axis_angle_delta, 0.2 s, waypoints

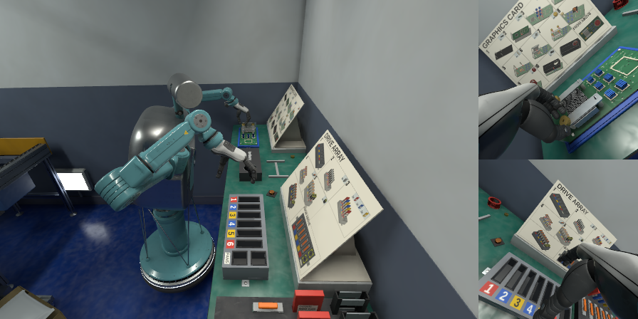R 339 -419 241, 0 0 -100, 94 -35 0, 96, tips 15 -12 123, 21 106 124, 4 106 125. L 522 458 69, -1 0 -100, -99 17 1, 23, tips 15 -28 125, 24 -66 126, 6 -66 125. Base. Camera 255 -1069 701, 13 85 -52, 99 -17 -3

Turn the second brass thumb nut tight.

right position: 0.0 0.0 0.0; thumb: 0.0 0.0 0.0; index: 0.0 0.0 0.0
left position: 0.1 0.0 0.0; rotation: 0.00 -0.01 1.00 26.1; gripper: 2.5; thumb: 0.0 0.2 0.0; index: -0.1 -0.2 0.0; middle: 0.0 0.0 0.0
